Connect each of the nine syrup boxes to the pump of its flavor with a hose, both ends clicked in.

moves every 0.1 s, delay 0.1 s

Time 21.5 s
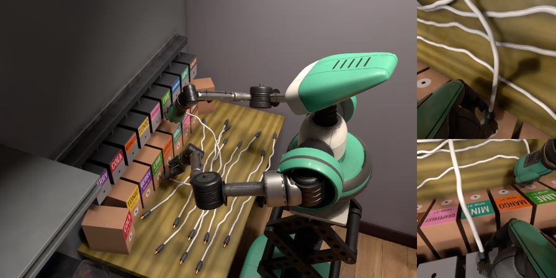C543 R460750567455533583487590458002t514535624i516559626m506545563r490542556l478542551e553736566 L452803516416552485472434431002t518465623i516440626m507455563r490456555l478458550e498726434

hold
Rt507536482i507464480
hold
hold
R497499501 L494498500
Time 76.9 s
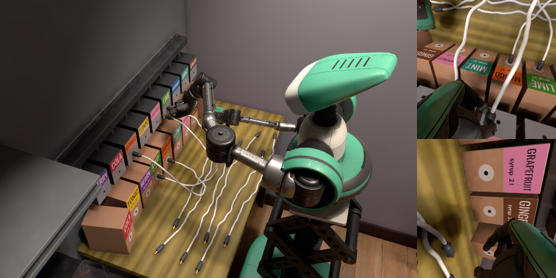C543 R511797605521567571404500528016t515525624i515569625m506544575r490540566l478539560e608774561 L459743545410537475480417449004t515466624i515440625m506455562r490457556l478458551e508707466

R499508499498498500500
R499516498496497501500
R499524497495496502500
R499527497495496502500
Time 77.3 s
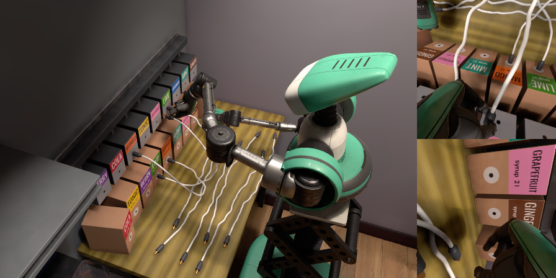C543 R511801605518570569403500526016t515525624i515569625m506544575r490540566l478539560e609774561 L459743545410537475480417449004t515466624i515440625m506455562r490457556l478458551e508707466

R499527498496497501500
R499522499
R495513500
R492507501
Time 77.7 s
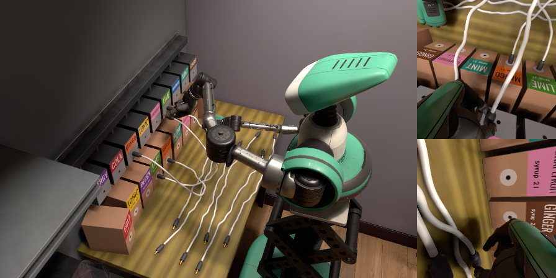C543 R510811604515573567403500522016t515525624i515569625m506544575r490540566l478539560e611775559 L459743545410537475480417449004t515466624i515440625m506455562r490457556l478458551e508707466

R493504501499498500500
R498505500499496500500t500501500
hold
R501501500
